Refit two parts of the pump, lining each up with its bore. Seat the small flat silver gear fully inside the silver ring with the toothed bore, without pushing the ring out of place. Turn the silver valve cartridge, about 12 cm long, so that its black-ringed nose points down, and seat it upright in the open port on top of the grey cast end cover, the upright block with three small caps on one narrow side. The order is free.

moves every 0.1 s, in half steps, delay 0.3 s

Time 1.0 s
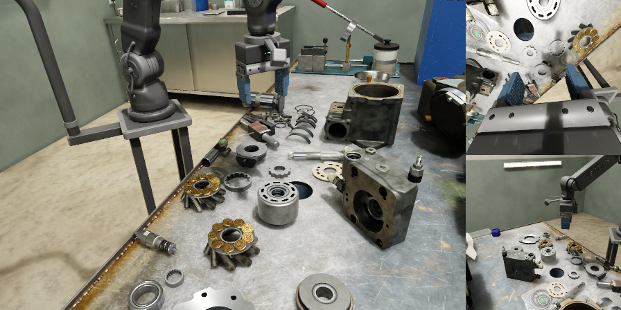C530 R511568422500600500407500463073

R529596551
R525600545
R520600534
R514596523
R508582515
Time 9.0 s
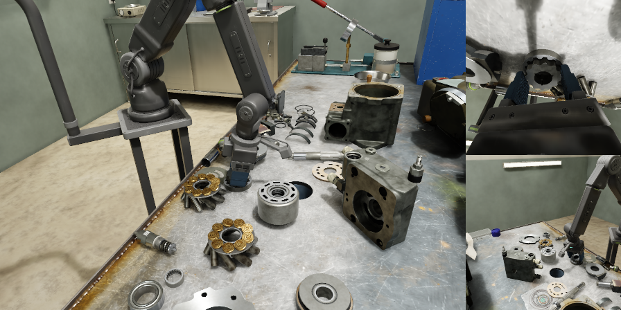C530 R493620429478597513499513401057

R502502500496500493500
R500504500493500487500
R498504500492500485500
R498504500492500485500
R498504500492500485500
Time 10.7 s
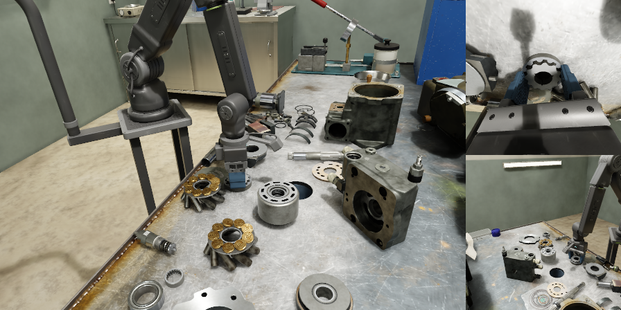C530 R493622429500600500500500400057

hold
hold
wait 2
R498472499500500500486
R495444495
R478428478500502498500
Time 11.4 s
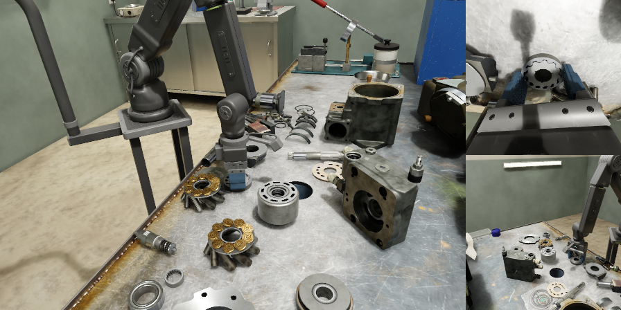C530 R493623429500600500500500400065

R460432460500506498500
R442454440499516494500
R431480426497524488500
R423494420495528487500
R421500418495530487500
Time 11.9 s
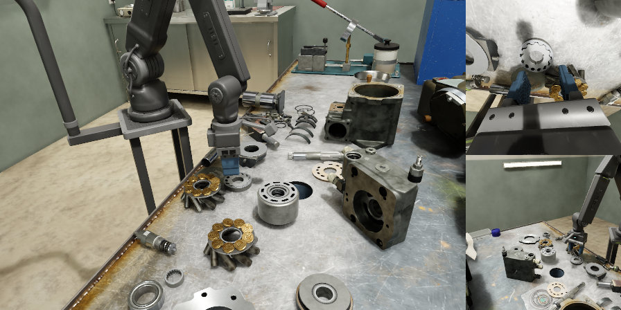C530 R489609424502600500498500400051

R423502418495530487500
R423502418497530486500
R420500416497528486500
R423502418495528487500
R428506423495526489500
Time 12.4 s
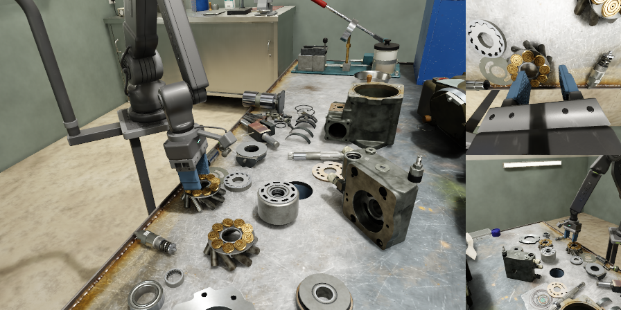C530 R469607404513599495474498404051

R437512433496522491500
R453524451499514494500
R471532472
R487522487
hold
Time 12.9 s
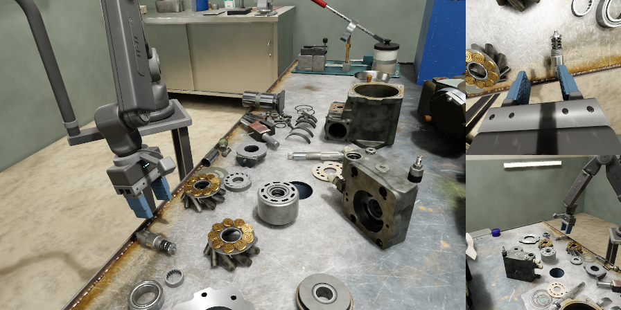C530 R450608384522597488452500412051

hold
hold
hold
R500528498
R500554498
R498560499
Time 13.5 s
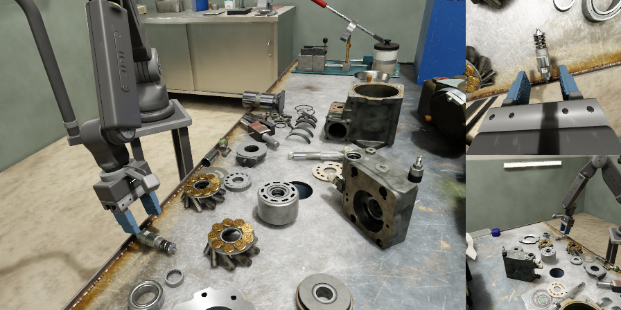C530 R446612380523597487450500414051

R498548500
R500528500
hold
hold
R500500500
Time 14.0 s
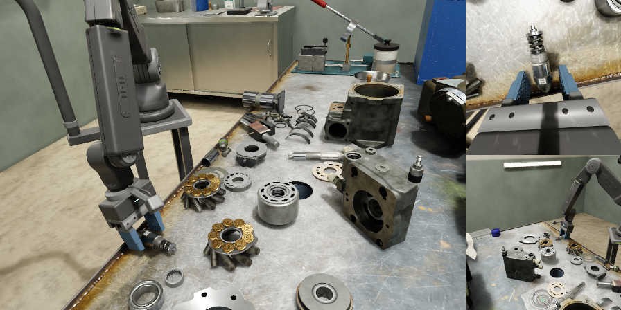C530 R446624380523597487450500414051

hold
R500500500500502500460
R500500500500502500460
R500500500500500500460
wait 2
R500500500500500500460
R500500500500500500464
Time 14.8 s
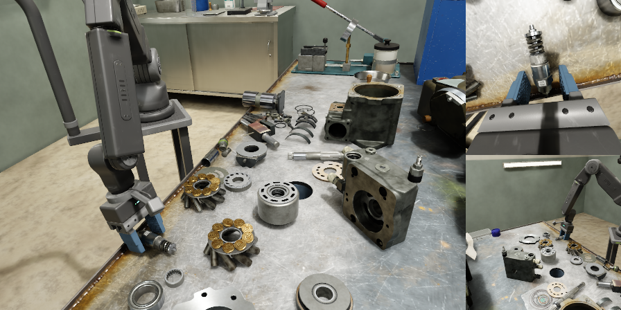C530 R446624380522597487449500414051

hold
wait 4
R500472500
R500444500502502500500
R502432501509510496500
R503434503517520494500
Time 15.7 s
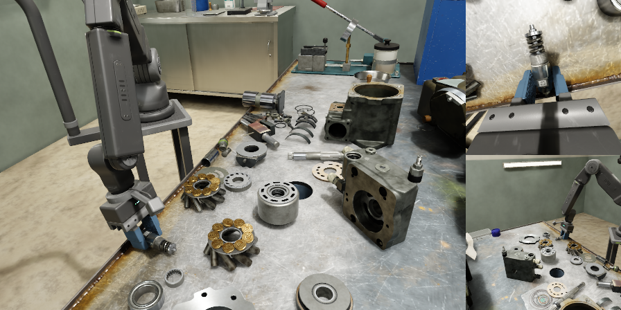C530 R446624380523597487449500414032

R505438503523526494500
R509442504527526494500
R514446507527528492500
R518446508527528492500
R525448509527528492500
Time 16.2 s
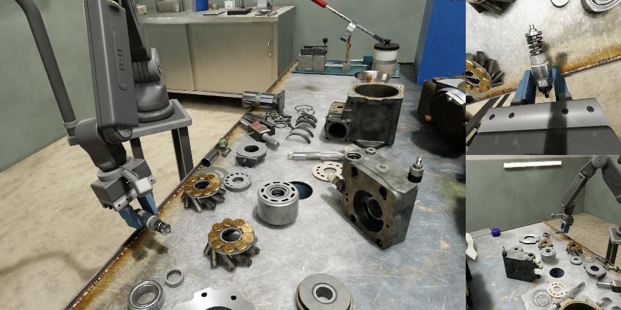C530 R446609381524597495439511421032

R531450509527528492500
R536456512527528492500
R540458511527528492500
R546464512524528490500
R549468515524528490500
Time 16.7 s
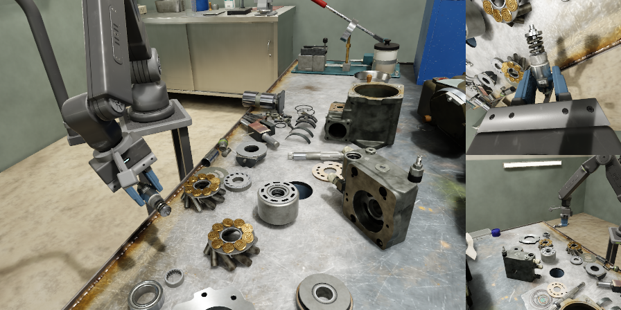C530 R452595383532594512424533444032

R551472515527528492500
R553476514527528492500
R553480514527528492500
R553482514527528492500
R555482514527526492500
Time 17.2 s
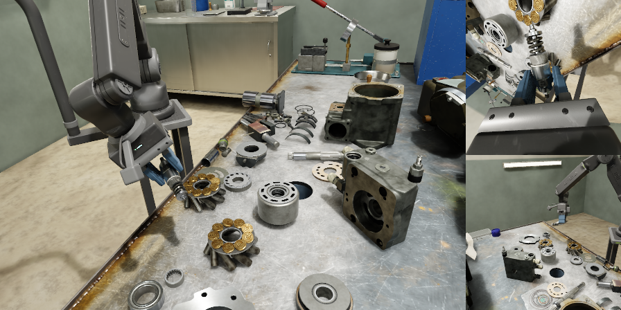C530 R464586386543587524416549475032

R555482514527526492500
R555480514527528492500
R555480514527528492500
R554480512525528492500
R554480512527528492500
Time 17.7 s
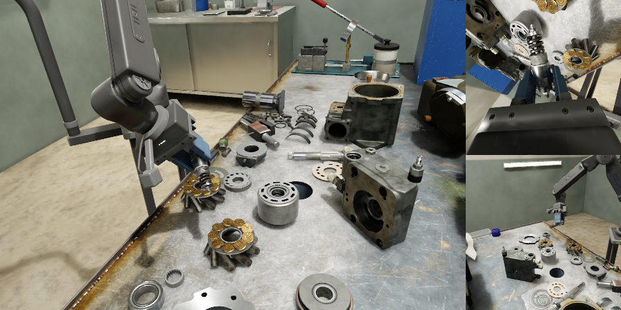C530 R478582390556576532418556509032

R555480514527528492500
R552482512527528492500
R552482512527528492500
R552480512525528492500
R554480512525528492500
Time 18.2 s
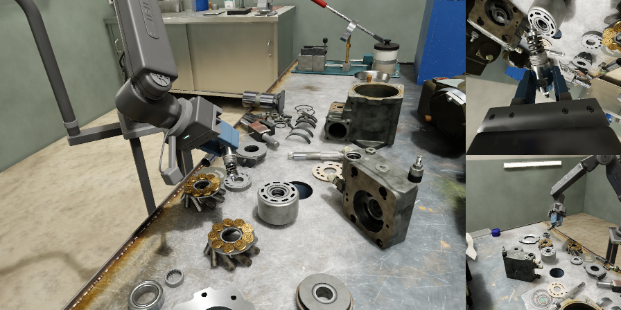C530 R493577394570564533429555543032

R554482512527528492500
R554482510527528492500
R554482510527528492500
R554482510527528492500
R553486508527528492500
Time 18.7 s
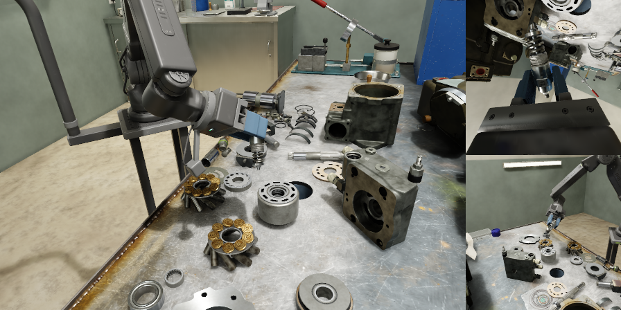C530 R507573397582551527447546572032

R553488506527528492500
R554490504525528492500
R556492503525528492500
R556494503527526492500
R554496502527526492500
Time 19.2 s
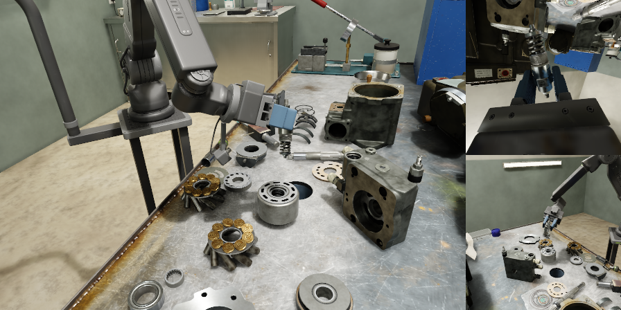C530 R522569399591539516472528592032

R553498500527528492500
R555502497527528492500
R554506495525528492500
R556508493521524493500
R556510493517518494500
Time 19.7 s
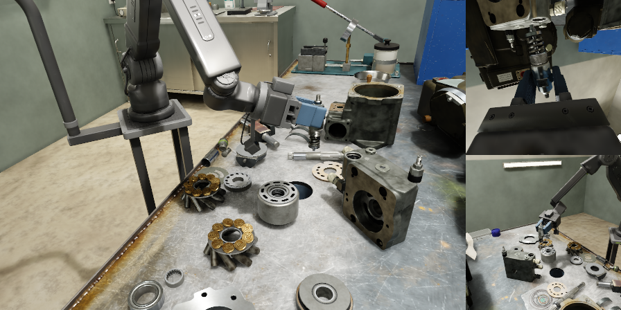C530 R537568399595530501497506600032

R554512493512510497500
R548512493504504499500
R528506495
hold
R500498500
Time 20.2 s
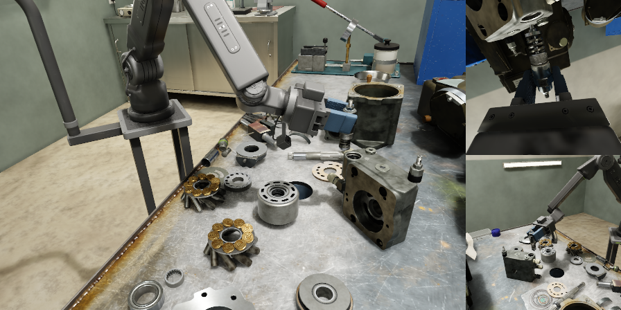C530 R551571398596526488516488598032

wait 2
R500502500
R500506500
R500508500
R500510500
R500510500
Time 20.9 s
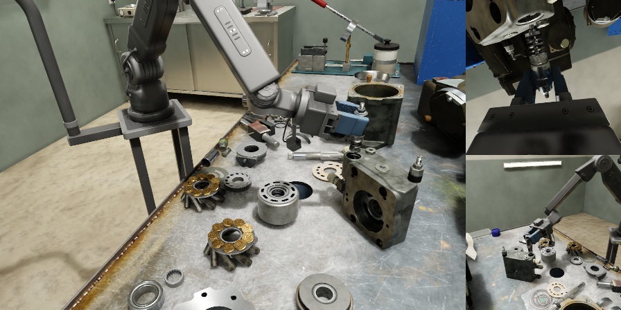C530 R555572397596526488516488598032

R500510500
R500510500
R499510502
R499510502
R500508502
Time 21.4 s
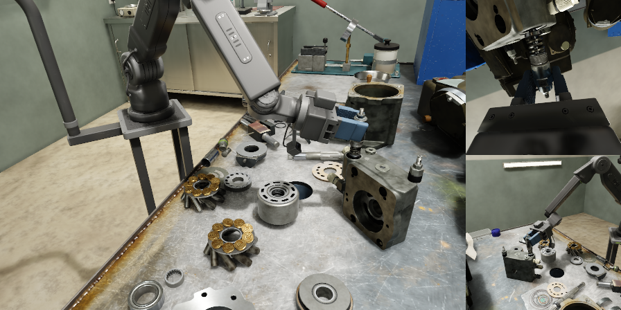C530 R555575397596526488516488598032

R500504500
R499500496
R499500494
hold
R500502502
